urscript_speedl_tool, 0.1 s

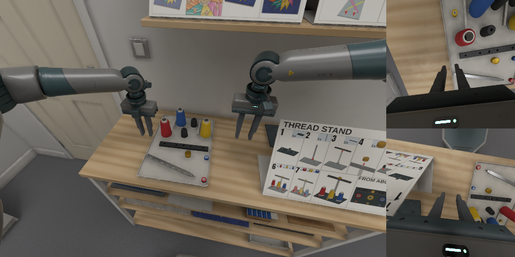R 190 449 410, 0 100 -1, -98 0 18, 36. L -208 530 499, 0 100 -1, 99 0 -16, 27. Base. Head 6 45. Camera 631, 0 71 70, 100 0 0

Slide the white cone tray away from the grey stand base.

speedl(in_tool([-0.213, 0.008, 0.112, -0.02, -0.02, 0.07]), a=5) # right
rq_move(183) # right
speedl(in_tool([0.026, -0.014, 0.052, 0.00, 0.00, 0.00]), a=5) # left
rq_move(201) # left
set_base([0.000, 0.000, 0.00])
set_head([0.00, 0.00])
